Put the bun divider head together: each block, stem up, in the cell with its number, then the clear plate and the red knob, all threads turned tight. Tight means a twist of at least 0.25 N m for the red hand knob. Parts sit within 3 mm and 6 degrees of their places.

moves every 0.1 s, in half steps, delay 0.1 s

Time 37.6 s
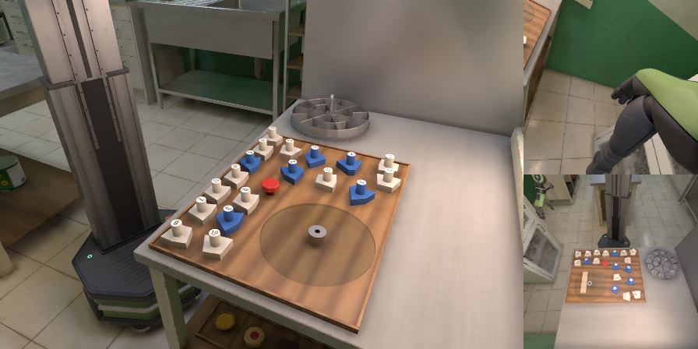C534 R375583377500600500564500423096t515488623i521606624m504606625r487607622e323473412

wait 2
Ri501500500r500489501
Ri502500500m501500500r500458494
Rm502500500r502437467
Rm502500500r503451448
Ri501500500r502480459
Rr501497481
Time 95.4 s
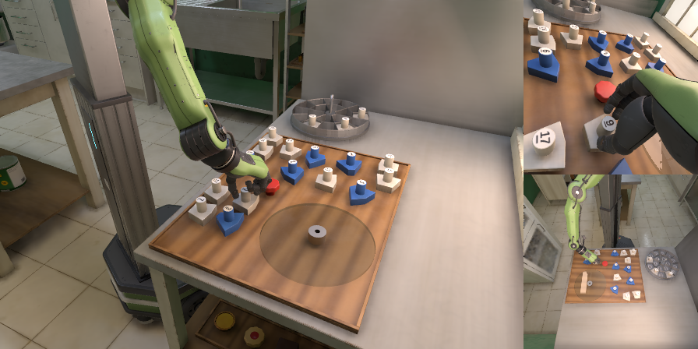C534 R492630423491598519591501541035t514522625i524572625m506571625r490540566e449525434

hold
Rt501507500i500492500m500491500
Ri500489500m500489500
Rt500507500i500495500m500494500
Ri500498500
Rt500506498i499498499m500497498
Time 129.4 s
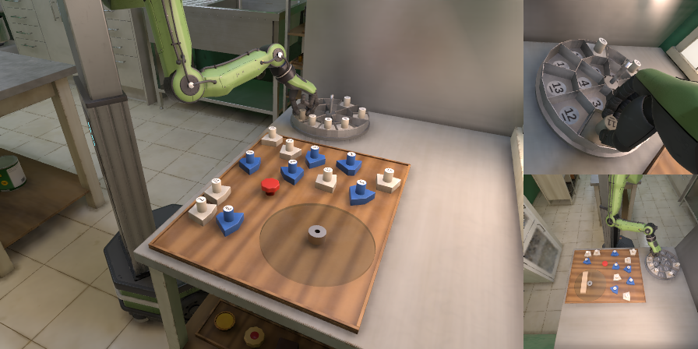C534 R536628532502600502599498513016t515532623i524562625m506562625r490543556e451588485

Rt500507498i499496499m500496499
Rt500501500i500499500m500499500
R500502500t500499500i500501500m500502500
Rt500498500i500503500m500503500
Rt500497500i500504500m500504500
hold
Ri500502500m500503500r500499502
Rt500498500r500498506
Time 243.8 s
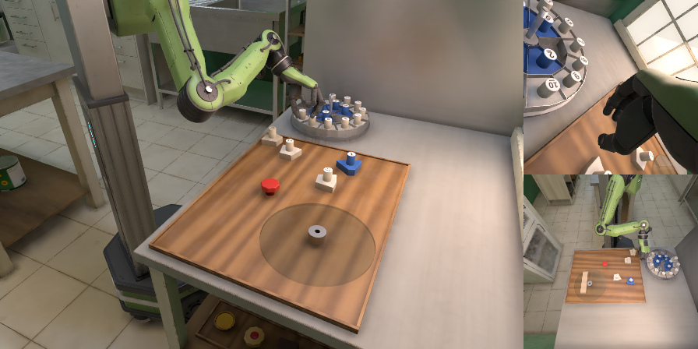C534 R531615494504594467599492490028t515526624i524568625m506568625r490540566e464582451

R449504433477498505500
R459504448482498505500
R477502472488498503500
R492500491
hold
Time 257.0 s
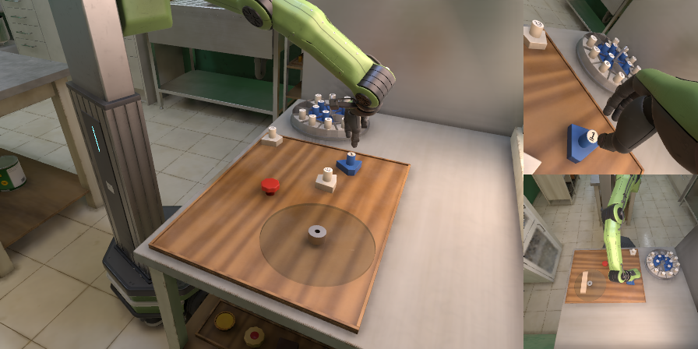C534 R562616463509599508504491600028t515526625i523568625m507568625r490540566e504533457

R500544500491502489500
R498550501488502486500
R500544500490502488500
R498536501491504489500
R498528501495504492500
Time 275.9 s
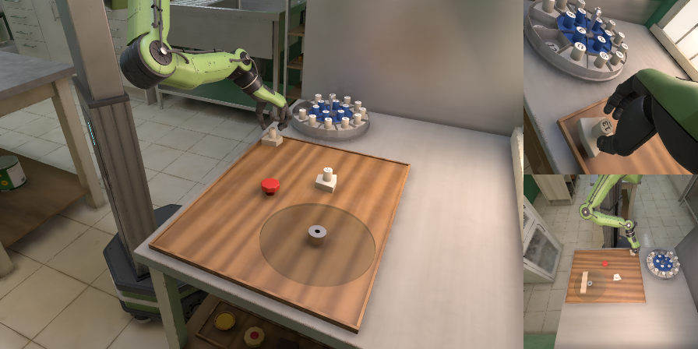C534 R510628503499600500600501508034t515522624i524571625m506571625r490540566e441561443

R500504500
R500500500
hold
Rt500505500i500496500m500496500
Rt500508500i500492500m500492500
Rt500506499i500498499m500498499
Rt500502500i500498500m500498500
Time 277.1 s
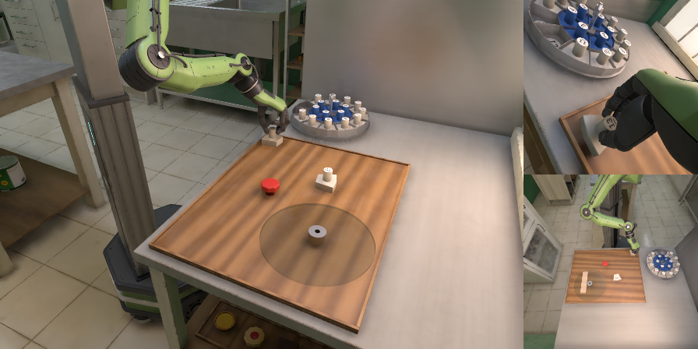C534 R510629502499600500600501508018t515530624i524563625m506563625r490540566e441561444

Rt502516495i499493498m500494497
R500494500i499493498r500500497
R500470500499500498500t501515495i499491497m499492497r500500497
R501440502499502496500
R509416503498506494500r500500497
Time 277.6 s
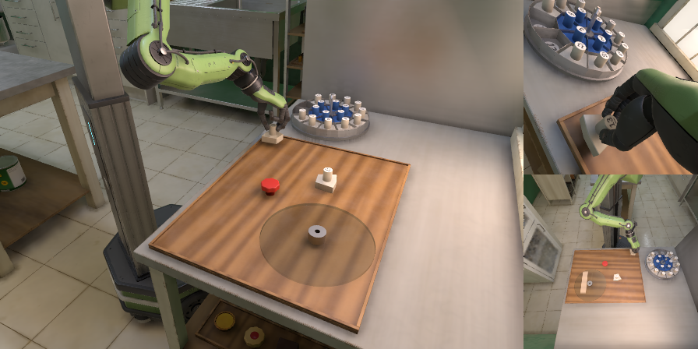C534 R510623502501600500600499508016t515532624i524562625m506562625r490540561e445556440

R518412502497512492500t501513496i499493498m500493498r500500497
R536438500496524491500t501515495i498492498m500493497
R553468497497532492500r500501498
R563484497497536495500
R569488496497536495500r500501499
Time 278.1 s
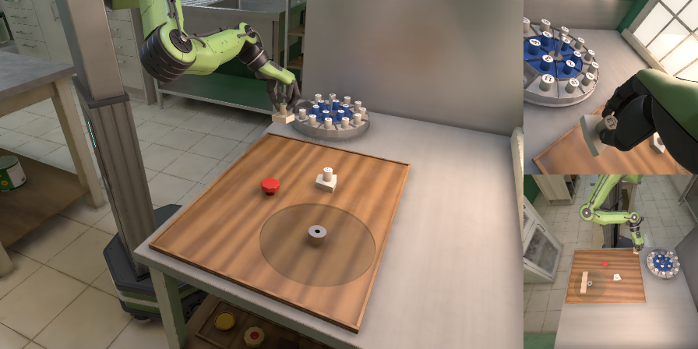C534 R521609502507600496599492485015t515532624i524563625m506562625r490541557e455559443

R572486496497536499500
R570484494497536499500r500501499
R562482495498532501500
R551484493498526501500
R528490496500514500500
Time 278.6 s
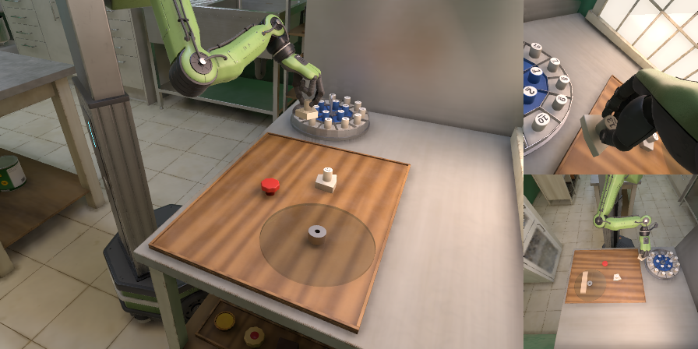C534 R538606501505600493590492456015t515532624i523563625m506562625r490542556e465571459

R509496496t501512497i499493498m500494498r499501499
Rt501509497i499494498m500495498
R499498498
Rt501510497 B500500501
B500500509
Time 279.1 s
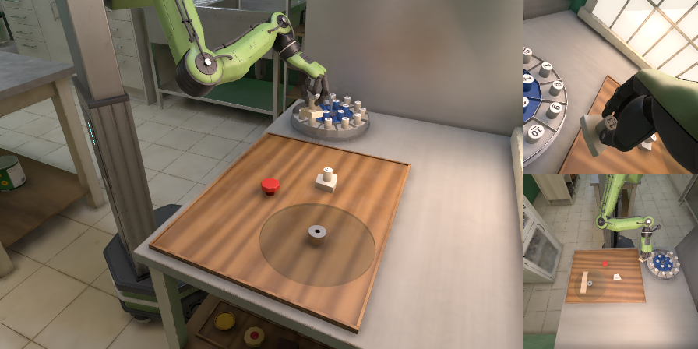C534 R539605501505600493589492455016t515532624i523562625m506562625r489543555e466571460

B500500523
B500500540
R501498504 B500500554
B500500564
B500500569
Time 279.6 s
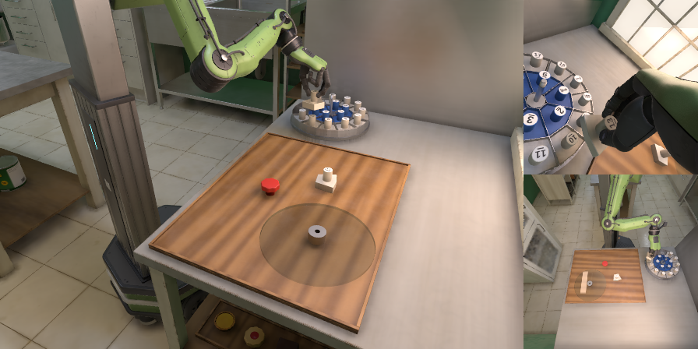C534 R543605522506600494595492469016t515532624i523562625m506562625r489543555e477571470

B500500569
B500500564
R500500500 B500500556
B500500544
B500500528
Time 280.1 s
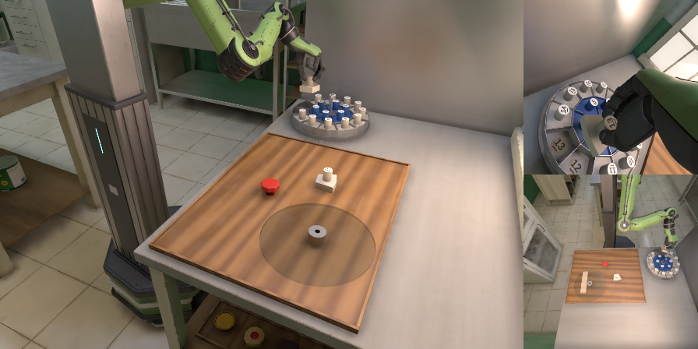C534 R543605554508600495599492491016t515532624i523562625m506562625r489543555e489571489

R499500498 B500500511
R499500496
hold
hold
hold
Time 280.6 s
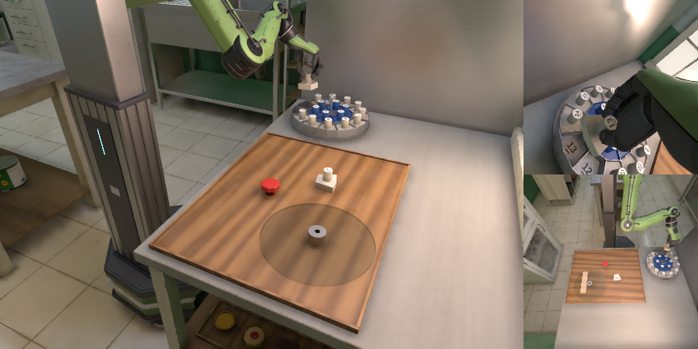C534 R542605556508600496599492493016t515532624i523562625m506562625r489543555e490571490

hold
R499530503504496502500
R498562504506492506500
R498570504506492506500t500511497
R498556504506494506500t500513496i499493498m500494498
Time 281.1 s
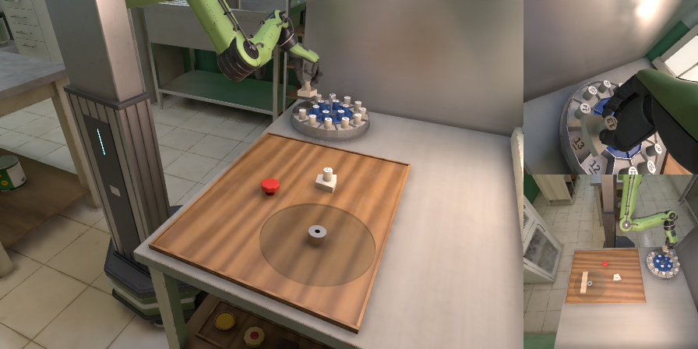C534 R542615557505600499600495497016t515532624i523562625m506562625r489543555e486573489

R498532501t500515496
Rt501513496
R500500500t501510497i499495498m500495498
hold
hold
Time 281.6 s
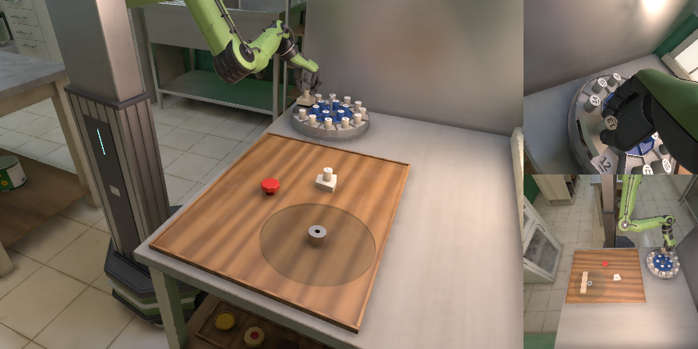C534 R542619557503600501600497498016t514532624i524562625m506563625r489543555e485573489

hold
R499500503
hold
hold
hold
R501504502497502502500
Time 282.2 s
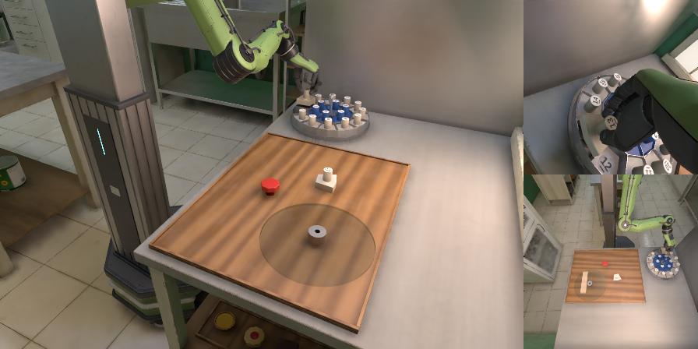C534 R542620557503600501600497498016t514532624i524562625m506563625r489543555e485574489

R501508502496504505500
R501512502498504504500
R502516499499502503500
R502522499
R502526499502500503500
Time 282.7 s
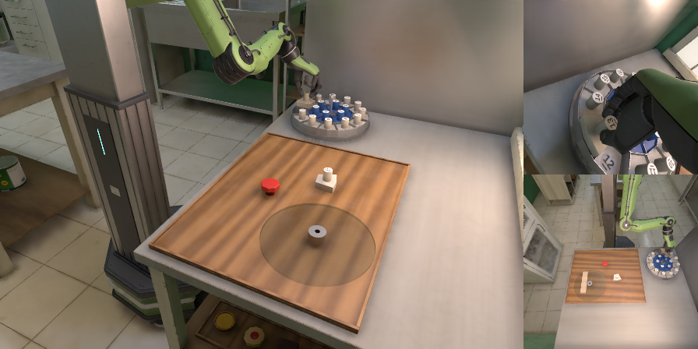C534 R542624557500600499600500496016t514532624i524562625m506563625r489543555e484575492

R500524500
R500520500501500502500
R500512500
hold
hold
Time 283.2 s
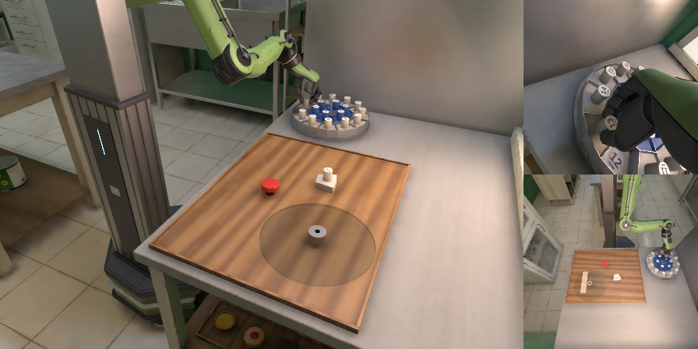C534 R542628557498600500600502496016t514532624i524562625m506562625r489543555e482576492

Rt501508498i499496499m500496498
Rt500503500i500499500m500499500
Rt500499500i500501500m500501500
Rt500498500i500502500m500502500
Rt500497500i500503500m500503500
Ri500503500m500503500
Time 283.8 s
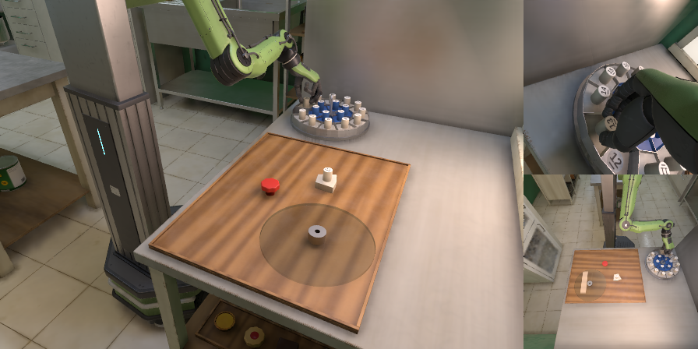C534 R542628557498600500600502496021t514529624i524565625m506565625r489543555e482576492

Rt500498500m500503500r500499502
Rt501498500r500499505
R500496500t501498500i500501500
R501472497499498496500i500501500r501499505
R503446493501494487500m501501500r501499505
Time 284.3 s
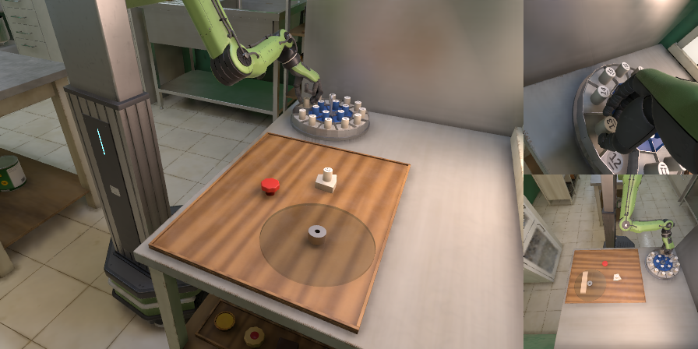C534 R542626557500600500600500496027t515526624i524567625m506568625r490542561e483576492

R510446486507486481500r500499505
R520460482510478479500i500501500r500499503
R530470487513474480500r500499502
R542476494517470482500
R550478500516468485500
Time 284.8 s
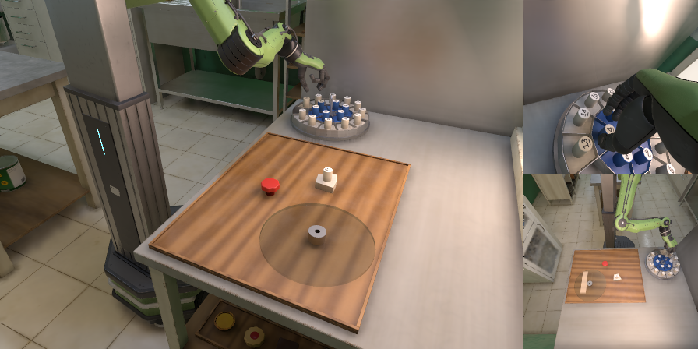C534 R550615555517598512597482515028t515526624i524568625m507568625r490540566e492559476

R558478500516468487500
R563476497513466491500
R565476493510464493500
R563478490508464497500
R558482483506466498500
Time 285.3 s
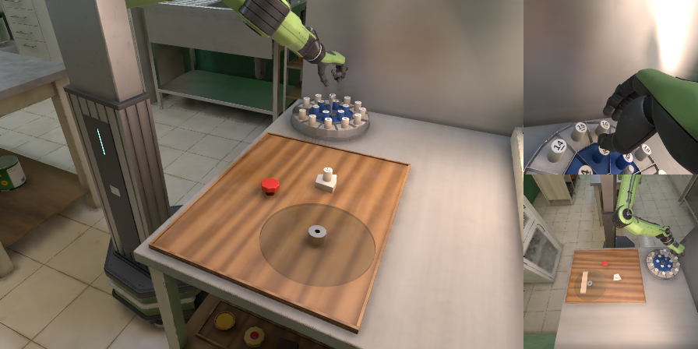C534 R566609554517595527586472542028t515526624i524568625m507568625r490540566e507536472

R551484472501464502500
R541488461498464504500
R530496447496464505500
R519502435493462504500
R505508420493462504500
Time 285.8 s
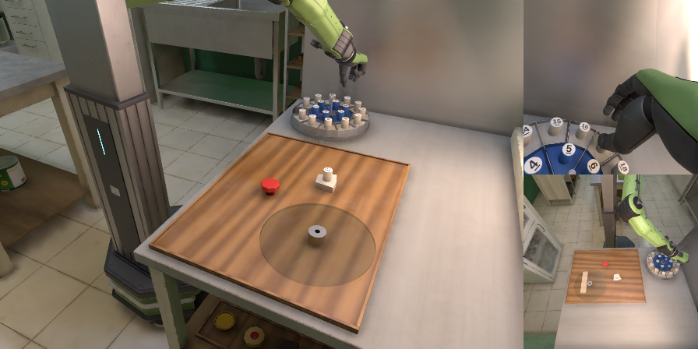C534 R576607541505596529568476569028t515526624i524568625m507568625r490540566e514522474

R495512408492464505500
R485516400492466503500
R478516397494470502500
R474514395496472501500
R471508394498474497500
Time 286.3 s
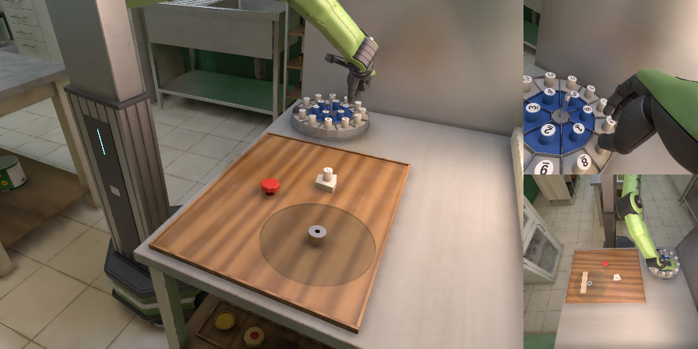C534 R572611514495597523545481588028t515526624i524568625m507568625r490540566e512522472

R470502395499476496500
R467496395498478494500
R467492395498480494500
R465486396500480493500
R460478399498480494500
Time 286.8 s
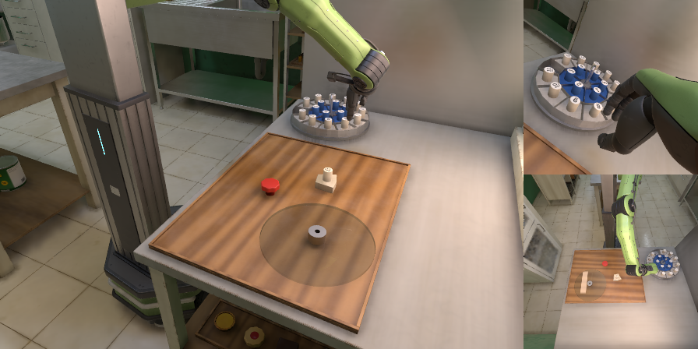C534 R564609486497598522525480595028t515526624i524568625m507568625r490540566e507526468

R459474405497480495500
R458474418495482496500
R463478436494484499500
R477486465
hold
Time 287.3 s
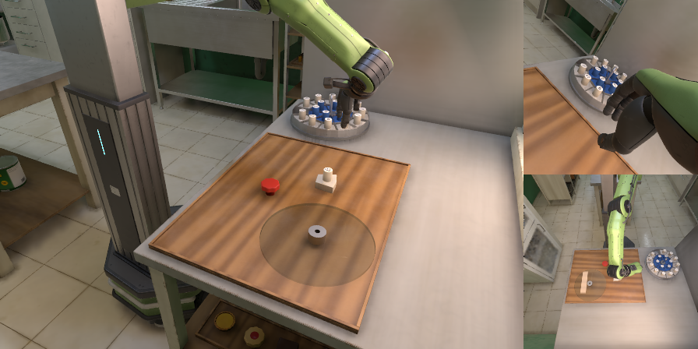C534 R554604466497598518510482598028t515526624i524568625m507568625r490540566e505526466

hold
hold
hold
B500500501
B500500511
B500500528
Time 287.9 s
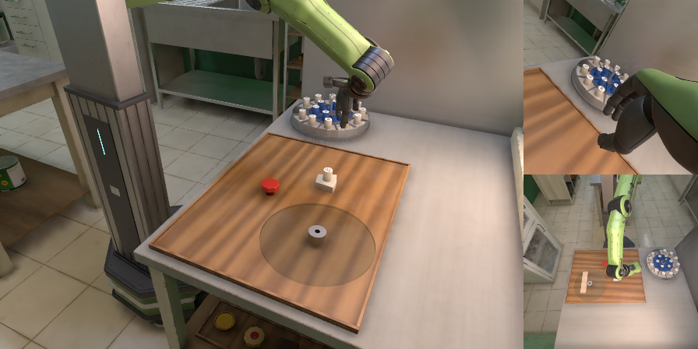C534 R554604466497598518510482598028t515526624i524568625m507568625r490540566e505526467

B500500542
R502500506 B500500543
B500500531
B498500512
R497498492500500500500 B488500500
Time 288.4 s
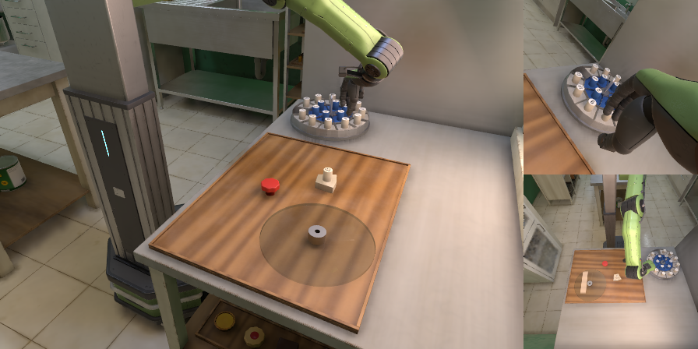C534 R562604487494598517498483598028t515526624i524568625m507568625r490540566e513526479

B472500497
R496500493 B458500499
B452500500
B455500500
B466500500
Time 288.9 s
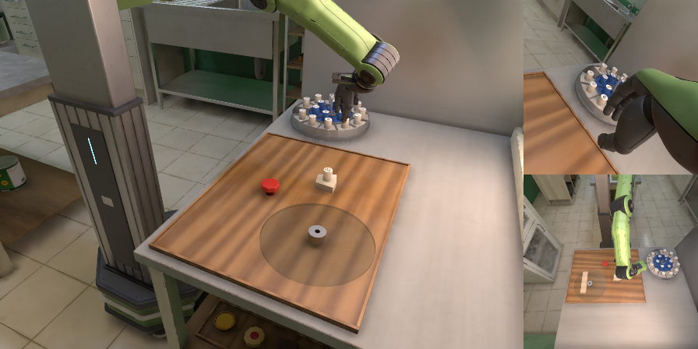C534 R553604469495598518498482598028t515526624i524568625m507568625r490540566e503526461

B482500500
B495500493
B501500478
R501498502 B502500462
B501500456
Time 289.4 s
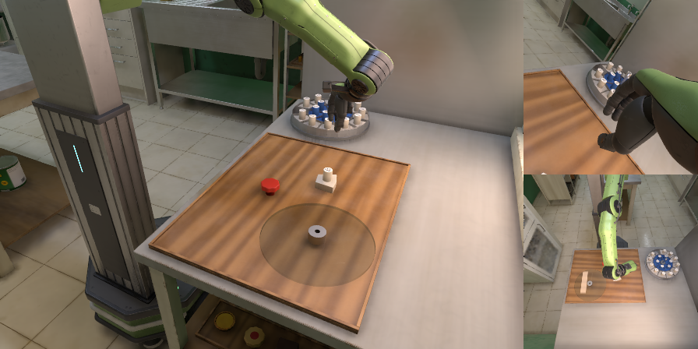C534 R548604458495598517502483598028t515526624i524568625m507568625r490540566e498526451

R496500491 B500500463
R499500498 B499500481
R503500508
hold
hold
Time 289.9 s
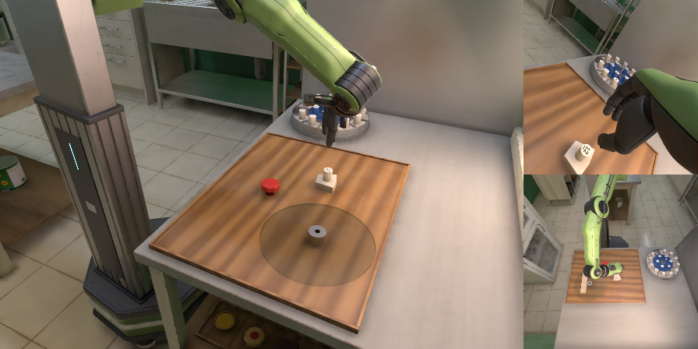C534 R542604443497598518511482598028t515526624i524568625m507568625r490540566e493526443

hold
hold
hold
hold
R501528502493500493500t500496500i500503500m500503500
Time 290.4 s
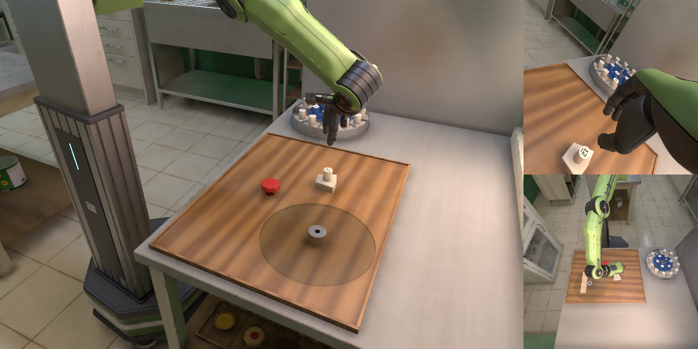C534 R542604444497598518510483598028t515526624i524568625m507568625r490540566e493526444

R500558500488502486500
R500574500483504482500
R500578500481504479500t500499500
R501572502481504479500
R501558502483504482500
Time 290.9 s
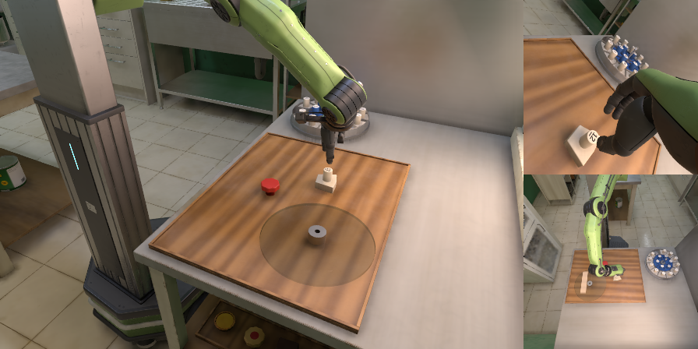C534 R543620444511599505511494599035t515522624i524571625m507571625r490540566e489528441

R499544503488504486500
R498534501493504490500
R498520501497504495500
R500506500499502498500
hold
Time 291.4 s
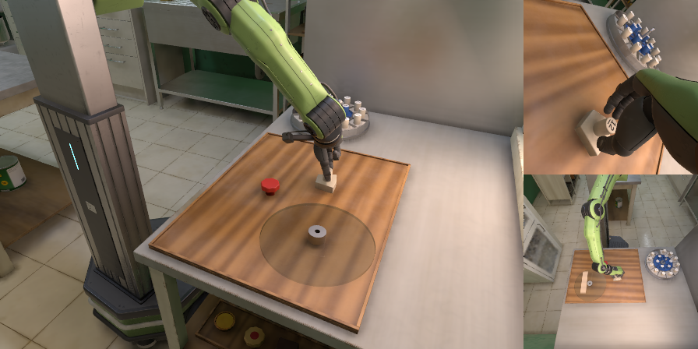C534 R543630444521598496515500599035t515522624i524571625m507571625r490540566e486531439

hold
Rt500504500i500497500m500496500
Rt500511500i500489500m500489500
Rt501505499i500499500m500498499r500500499
Rt500501500i500499500m500498500r500501500
Rt500503500i500496500m500496500
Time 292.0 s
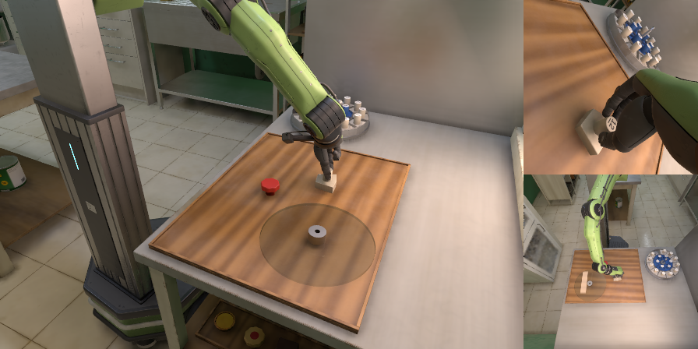C534 R543629444521598497515500599022t515529624i524566625m507566625r490540566e486531440

Rt500502500i500496500m500496500r500500501
Rt500504500i500495500m500497500
Rt500504499i499499499m499498499r500500499
Rt501511497i499496498m499495498r500500497
Rt502517495i499493498m499493497
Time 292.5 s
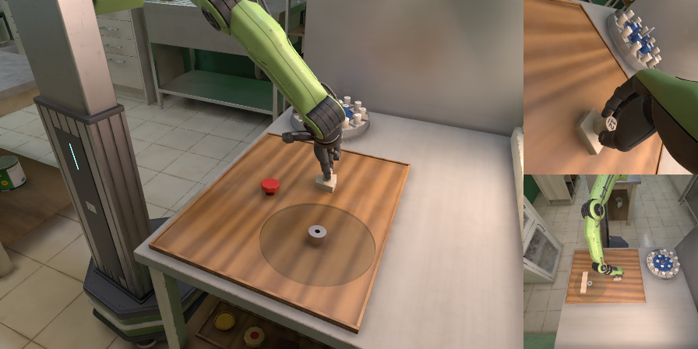C534 R543629444521598497515500599018t515530624i524563625m506562625r490541566e486531440

Rr500500497
Ri499492498m500492497r500500497
Ri498491497r500500497
Rt501515495r500500497
Rr500500497
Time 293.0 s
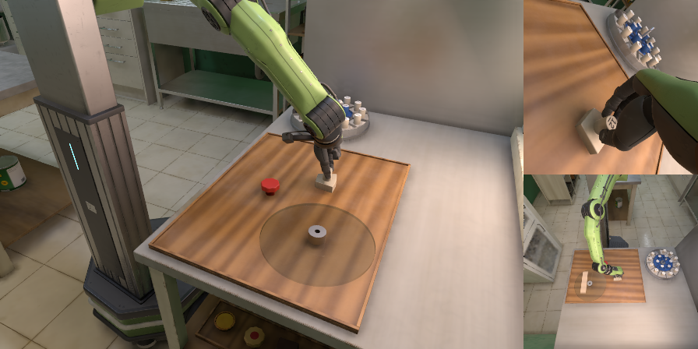C534 R543629444521598497515500599016t515532624i524563625m506562625r490541561e486531440

hold
R500490500r500501497e500492500
R500474500e500476500
R498456501e501460502
R498446501i499492498r500501499e503452501
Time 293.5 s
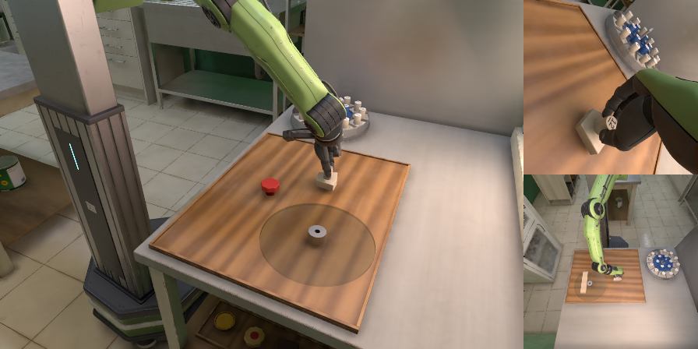C534 R544626444521598497515500599016t515532624i523563625m506562625r490542556e487526440

R498442501e503450501
R497448502e501454502
R497456502e497458499
R496470501e494466499
hold
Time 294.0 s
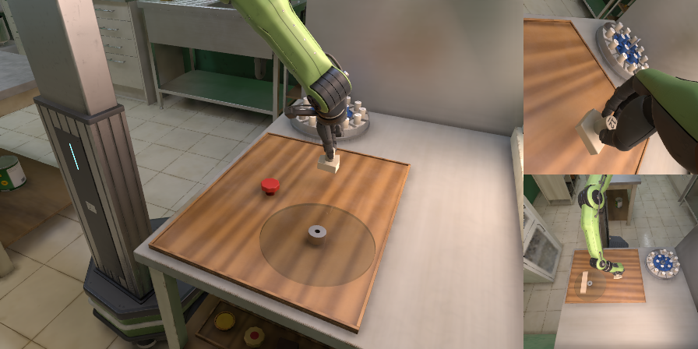C534 R543613444520598497514500599016t515532624i524563625m506562625r490542556e487514440

hold
hold
hold
hold
R524494518500510500500
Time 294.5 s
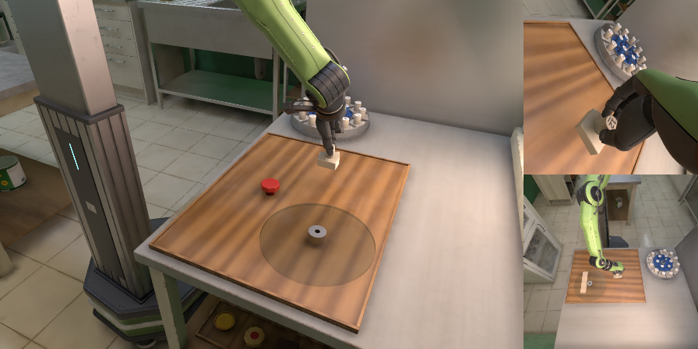C534 R543612444521598497515500599016t515532624i524563625m506562625r490542556e486514439

R547492536498522501500t500515495r500501500
R563492552498530501500
R566494557499534498500
R563494557501536494500
R554496553503538493500
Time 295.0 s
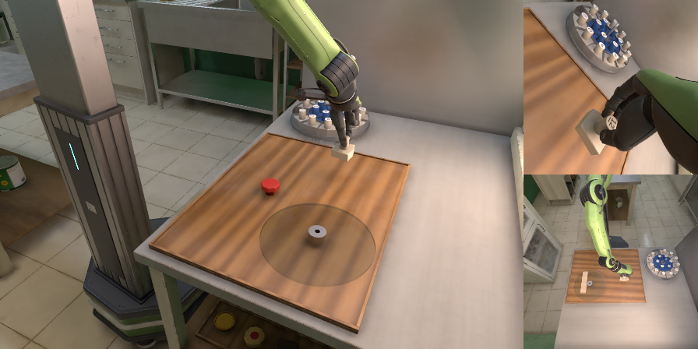C534 R557611455520598491537501593016t514532624i524563625m506562625r490543556e492512443

R548498552503538493500
R542500549502536492500
R535500546503534491500
R530500545505534489500
R525500541504536488500
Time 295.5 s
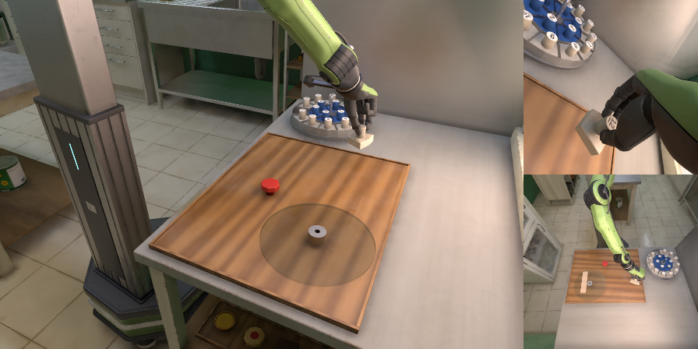C534 R568610468522597487566495575016t514532624i524562625m506562625r490543556e493513446

R518500538502536489500
R514498536505534489500
R511498536505534489500
R508498533503536491500
R504498531503536491500
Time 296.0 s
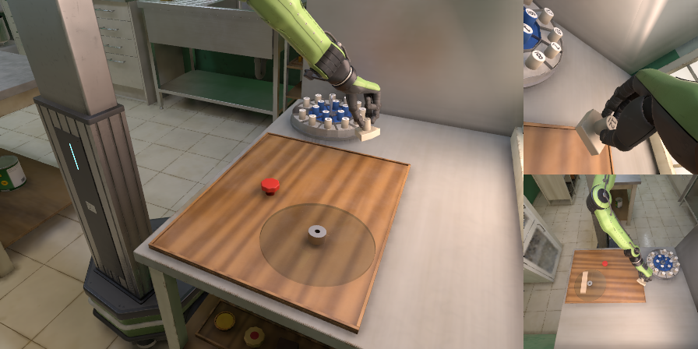C534 R573610478526595482586485549016t514532624i524562625m506562625r490543556e491520447

R500498529504536492500
R497498528506536494500
R494496528504536495500
R490496525504536495500
R488496525503536498500
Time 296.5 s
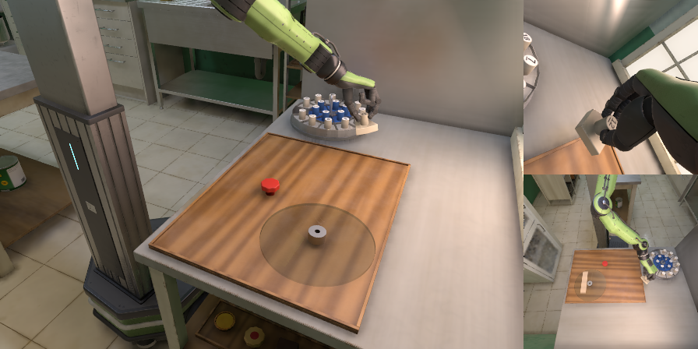C534 R572610485525594478596479517016t514532624i524562625m506562625r490543556e489530451

R488496525504536499500
R485496524504536499500
R485498524506536501500
R483498525505536504500
R481498526505536504500
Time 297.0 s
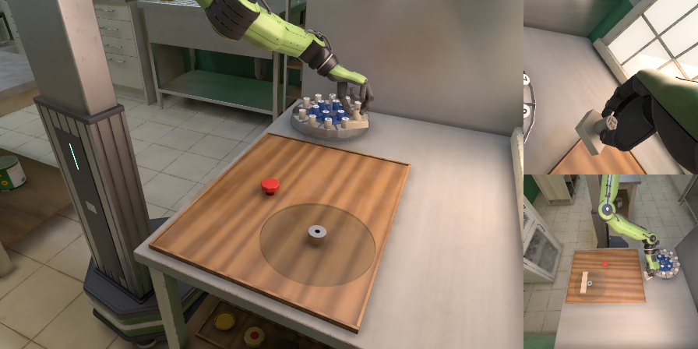C534 R568609491517595475596479483016t514532624i524562625m506562625r490543556e487541460

R481498526506536506500
R481500526504536507500
R483500528505536508500
R484498530505534508500
R484498530505534508500
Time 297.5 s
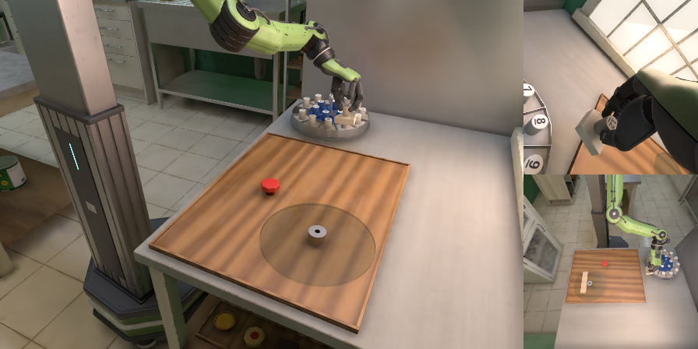C534 R563609499502597477586486451016t514532624i524562625m506562625r490543556e487549473

R484498530505536508500
R485498532505536508500
R485500532505536511500
R485498532504534509500t502514495i498491497
R485498532504534509500
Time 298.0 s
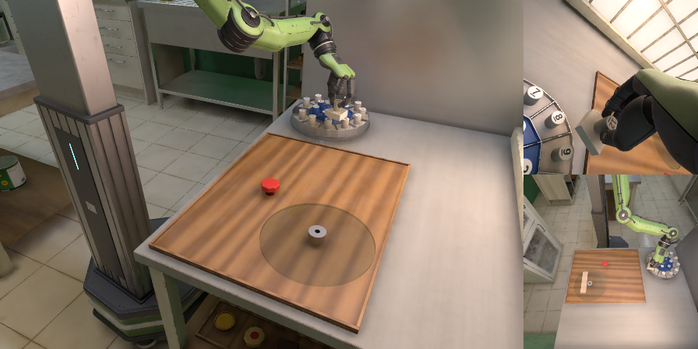C534 R558609507487598484566496425016t514532624i524562625m506562625r490543556e490552488

R486498533504536509500
R488496532502536511500
R485496532501536509500
R484498530500536507500
R482500531500536507500
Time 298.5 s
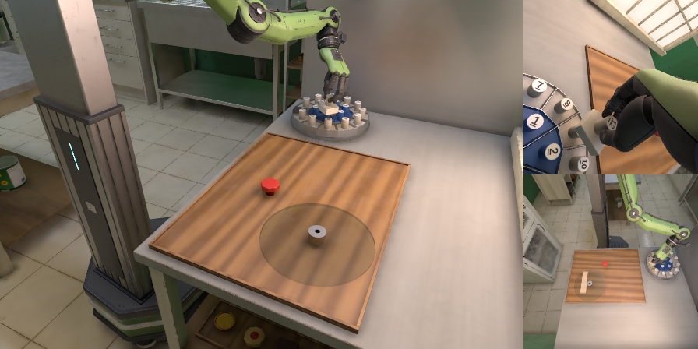C534 R554609516475597493538503407016t515532624i523562625m506562625r490543556e495550504

R482498531498536508500
R479500533497536507500
R475502535496536508500
R468504538493534507500
R464506540492534505500
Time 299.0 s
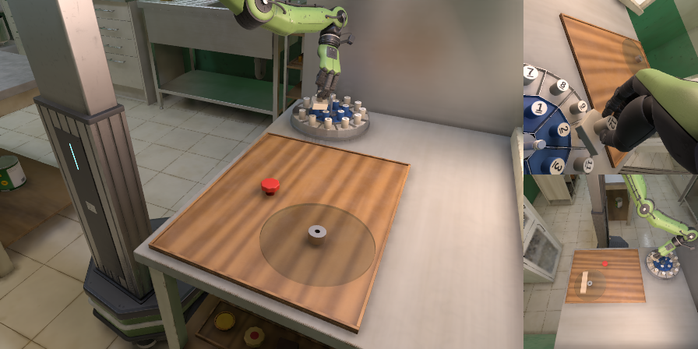C534 R548609526467594500505502400016t515532624i523562625m506562625r490543556e499544519

R461508540492530505500
R464508536491524504500
R478504521494514502500
R493502507
hold
